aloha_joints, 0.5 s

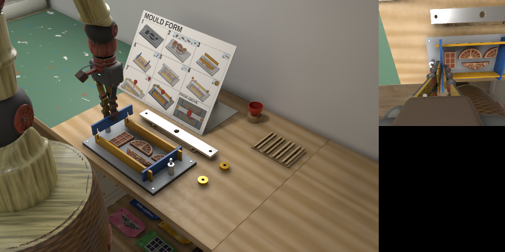R joints -68 5 43 107 -1 25 27, 192 400 97, 0 0 -100, 66 -75 1, 5. Torso joints 258. Base. Camera 319 -649 834, 8 79 -60, 100 -10 1
[-1.187, 0.083, 0.751, 1.863, -0.010, 0.442, 0.469, 0.04, 0.258, 0.000, 0.000, 0.000]

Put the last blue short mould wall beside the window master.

[-1.186, 0.094, 0.756, 1.858, 0.006, 0.430, 0.455, 0.00, 0.258, 0.000, 0.000, 0.000]
